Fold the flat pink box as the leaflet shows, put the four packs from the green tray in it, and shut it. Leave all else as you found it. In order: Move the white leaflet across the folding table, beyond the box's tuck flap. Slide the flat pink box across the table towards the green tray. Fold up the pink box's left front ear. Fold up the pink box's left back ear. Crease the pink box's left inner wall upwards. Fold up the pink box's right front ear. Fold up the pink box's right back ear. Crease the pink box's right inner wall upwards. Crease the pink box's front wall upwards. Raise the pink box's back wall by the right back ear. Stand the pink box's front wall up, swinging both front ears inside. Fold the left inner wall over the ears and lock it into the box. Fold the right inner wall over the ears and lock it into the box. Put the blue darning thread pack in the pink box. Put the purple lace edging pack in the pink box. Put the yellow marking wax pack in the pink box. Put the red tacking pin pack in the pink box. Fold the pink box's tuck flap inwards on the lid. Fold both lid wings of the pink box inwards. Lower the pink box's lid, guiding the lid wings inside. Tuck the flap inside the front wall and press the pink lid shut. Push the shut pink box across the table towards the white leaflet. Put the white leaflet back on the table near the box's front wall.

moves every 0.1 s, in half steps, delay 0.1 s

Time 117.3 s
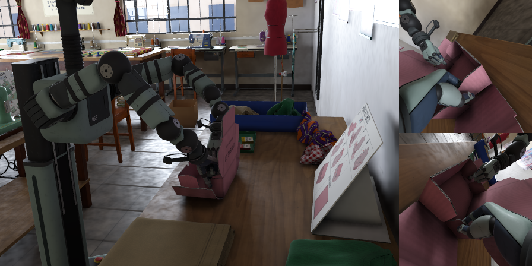C517 R502632543521597491542499591000t512535604i514544605m505538553r491537547e439536525 L507636595501600499523500597000t513466604i514457605m505463555r491466550e477554667

Lm500499498r500499498
L502506501
hold
hold
L504510499i506527483r500499499
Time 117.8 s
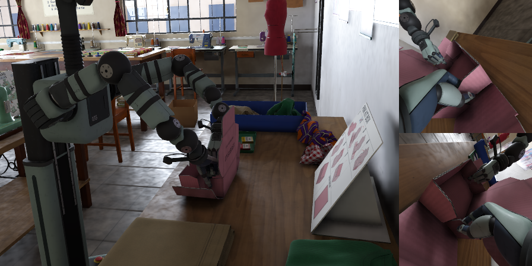C517 R502633543521597491542499591000t512535604i514544605m505538553r491537547e439536525 L508636595501600499523500597000t514466604i514457605m505462554r491465547e478555666

L504514499
L506518500
L504518499
L504518499
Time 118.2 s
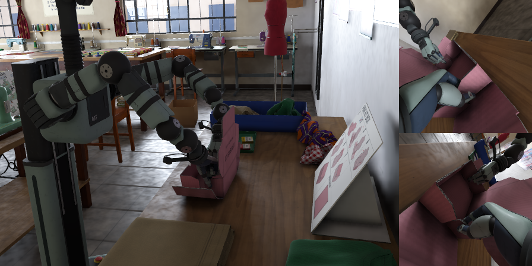C517 R502632543521597491542499591000t512535604i514544605m505538553r491537547e439536525 L509637595500600499523501597000t515466604i514457605m505462553r491464547e478555666

L502514501501498498500
hold
hold
R496512501494498487500 Lt501471483
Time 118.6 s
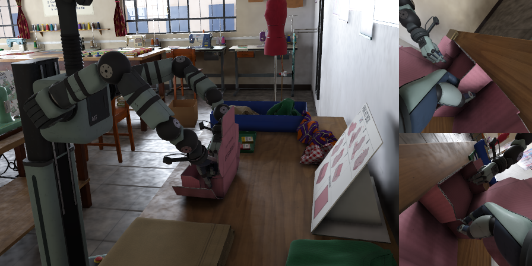C517 R502633543521597491542499591000t512535604i514544605m505538553r491537547e439536525 L509638594500600500523500597000t515466604i514457605m505462553r491464547e478556665

R494514500489496473500
R494514500486494467500
R494514500486494467500
R494514500487494466500
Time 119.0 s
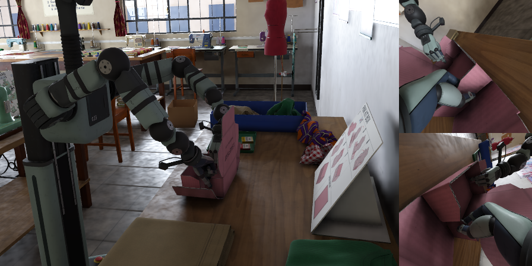C517 R502633543539591485539498592000t512535604i514544605m505538553r491537547e438534527 L509638594500600500523500597000t515466604i514457605m505462553r491464547e478556665

R494514500487494466500 Lt500471484
R494516500487494466500
R493516502487494466500
R494516500487496466500e509534480
